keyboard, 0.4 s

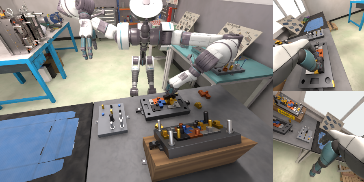R -270 288 720, 0 100 0, 0 0 -100, 119, tips 21 -14 152, 30 130 154, 6 130 155. L 204 488 560, -11 98 17, 89 2 45, 0, tips 21 -43 154, 26 -74 155, 8 -45 90. Base. Camera 573, -1 64 77, 100 1 0

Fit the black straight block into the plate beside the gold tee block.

L> f3
